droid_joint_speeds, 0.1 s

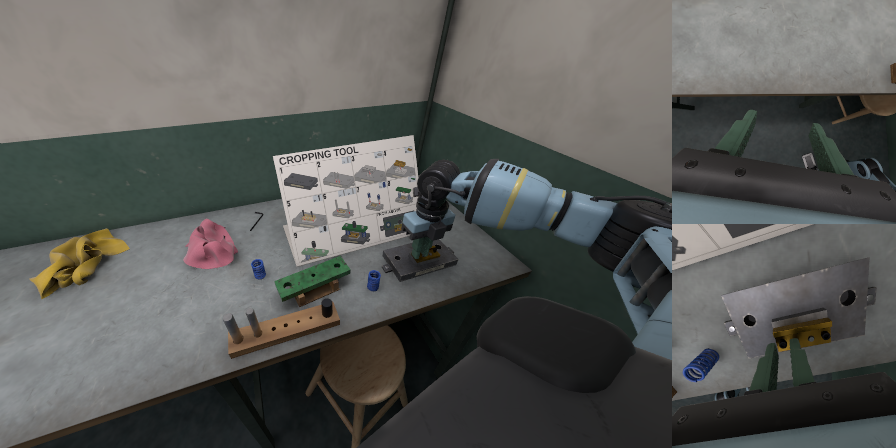R joints 79 72 -60 94 -99 89 32, 463 -483 66, -4 1 -100, -22 -98 0, 16. L joints 60 74 -35 127 -108 73 20, 461 329 146, 42 -20 -89, -44 -90 0, 68. Torso joints 426. Base. Head -32 39. Camera 176 -45 546, 66 -41 -63, -53 -85 0

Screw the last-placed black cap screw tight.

[-0.04, 0.07, 0.01, 0.11, -0.03, -0.11, 0.04, 0.85, 0.00, 0.00, 0.00, 0.00, 0.00, 0.00, 0.00, 0.38, 0.000, 0.000, 0.000, 0.00, 0.00, 0.00]
